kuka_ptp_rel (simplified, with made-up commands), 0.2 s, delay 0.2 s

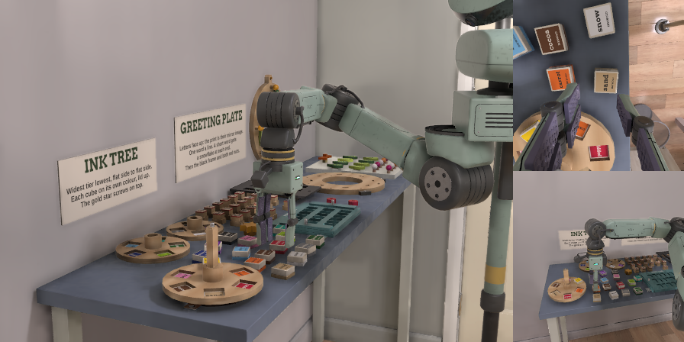R joints 48 108 -74 124 -66 92 11, 578 119 83, 1 0 -100, -93 37 -1, 42. Torso joints 560. Camera 445 1316 450, 14 -97 -19, -99 -14 0

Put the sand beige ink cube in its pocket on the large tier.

PTP_REL {A1 0.16, A2 -0.02, A3 0.04, A4 0.35, A5 -0.03, A6 -0.11, A7 0.18}
